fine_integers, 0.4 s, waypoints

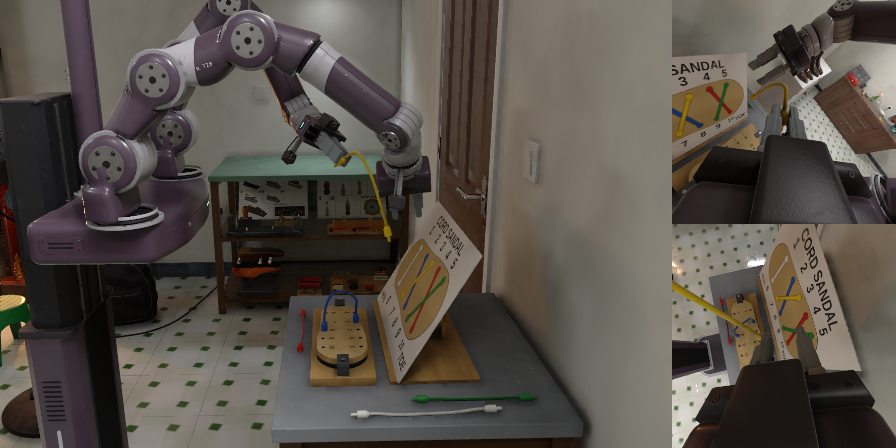R 568 -82 1136, 14 60 -79, 99 -8 11, 34. L 443 24 1222, 43 -83 -35, -71 -55 43, 12. Base. Camera 428 -1221 1433, 0 96 -27, 100 -1 -1
56848,-8198,113609,-19376,-18496,-7698,3401,44317,2369,122155,19835,-6302,10190,1186,0,0,0

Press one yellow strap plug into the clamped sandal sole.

53557,-7841,113203,-20046,-19462,-7619,3401,44323,2350,122161,19831,-6303,10196,0,1,-11,2
